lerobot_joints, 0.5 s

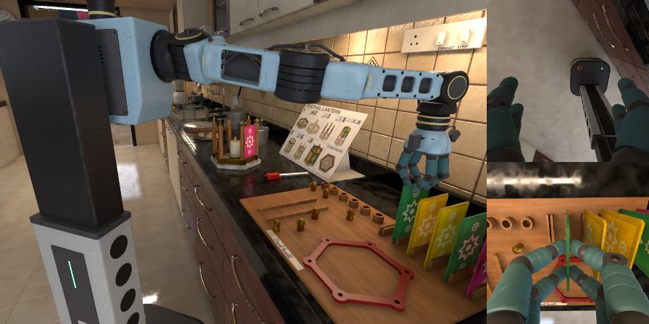R joints 113 112 -109 54 -98 87 -97, 144 -770 168, 0 0 -100, -77 -64 0, 0, tips 19 -6 130, 19 6 131, -19 6 131, -19 -6 131. L joints 128 67 -107 121 112 -98 144, 378 249 360, 0 0 -100, 0 -100 0, 112, tips 19 66 131, 19 -66 131, -19 -66 131, -19 66 131. Torso joints 791. Base. Camera -524 -570 415, 89 31 -32, 33 -94 1
{"right_j1.pos": 112.7, "right_j2.pos": 112.4, "right_j3.pos": -108.6, "right_j4.pos": 54.0, "right_j5.pos": -98.5, "right_j6.pos": 87.0, "right_j7.pos": -96.8, "right_grip.pos": 0, "right_thumb_x.pos": 18.7, "right_thumb_y.pos": -6.2, "right_thumb_z.pos": 130.1, "right_index_x.pos": 18.6, "right_index_y.pos": 6.5, "right_index_z.pos": 130.6, "right_middle_x.pos": -18.6, "right_middle_y.pos": 6.3, "right_middle_z.pos": 131.0, "right_ring_x.pos": -18.6, "right_ring_y.pos": -6.4, "right_ring_z.pos": 130.8, "left_j1.pos": 128.2, "left_j2.pos": 66.8, "left_j3.pos": -106.5, "left_j4.pos": 121.2, "left_j5.pos": 112.3, "left_j6.pos": -98.5, "left_j7.pos": 144.0, "left_grip.pos": 100, "left_thumb_x.pos": 18.6, "left_thumb_y.pos": 66.1, "left_thumb_z.pos": 131.0, "left_index_x.pos": 18.6, "left_index_y.pos": -66.1, "left_index_z.pos": 131.0, "left_middle_x.pos": -18.6, "left_middle_y.pos": -66.1, "left_middle_z.pos": 131.0, "left_ring_x.pos": -18.6, "left_ring_y.pos": 66.1, "left_ring_z.pos": 131.0, "t1.pos": 790.5, "forward.pos": 0.0, "left.pos": 0.0, "turn_left.pos": 0.0}

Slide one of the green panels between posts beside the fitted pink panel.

{"right_j1.pos": 109.8, "right_j2.pos": 119.3, "right_j3.pos": -94.8, "right_j4.pos": 84.7, "right_j5.pos": -101.1, "right_j6.pos": 101.3, "right_j7.pos": -71.2, "right_grip.pos": 0, "right_thumb_x.pos": 18.7, "right_thumb_y.pos": 12.4, "right_thumb_z.pos": 119.2, "right_index_x.pos": 18.6, "right_index_y.pos": -21.2, "right_index_z.pos": 111.7, "right_middle_x.pos": -18.6, "right_middle_y.pos": -23.6, "right_middle_z.pos": 111.1, "right_ring_x.pos": -18.6, "right_ring_y.pos": 21.5, "right_ring_z.pos": 111.8, "left_j1.pos": 128.2, "left_j2.pos": 66.8, "left_j3.pos": -106.5, "left_j4.pos": 121.1, "left_j5.pos": 112.4, "left_j6.pos": -98.5, "left_j7.pos": 144.0, "left_grip.pos": 100, "left_thumb_x.pos": 18.6, "left_thumb_y.pos": 66.1, "left_thumb_z.pos": 131.0, "left_index_x.pos": 18.6, "left_index_y.pos": -66.1, "left_index_z.pos": 131.0, "left_middle_x.pos": -18.6, "left_middle_y.pos": -66.1, "left_middle_z.pos": 131.0, "left_ring_x.pos": -18.6, "left_ring_y.pos": 66.1, "left_ring_z.pos": 131.0, "t1.pos": 789.9, "forward.pos": 0.0, "left.pos": 0.0, "turn_left.pos": 0.0}
